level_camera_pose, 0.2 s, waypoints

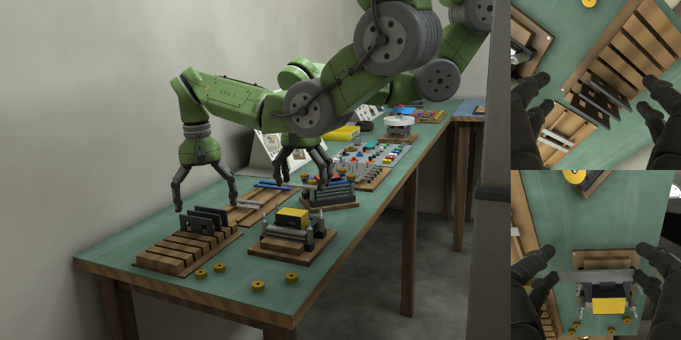R 93 347 1055, 0 100 1, 86 0 -50, 91, tips 18 -54 147, 18 54 147, -18 53 146, -18 -54 146. L -137 344 957, 1 100 0, -99 1 -13, 105, tips 18 61 147, 18 -60 147, -18 -61 147, -18 61 147. Base. Camera 464, -2 28 96, 100 7 0
R523587514500600501586500450091t500500500i500500500m500500500r500500500 L466586489501600500401501487105t500500500i500500500m500500500r500500500 B500500500

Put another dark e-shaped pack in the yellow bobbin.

R523590503501600500587500450091m500490500r500511501 L455591493501600500413501549106r500499501
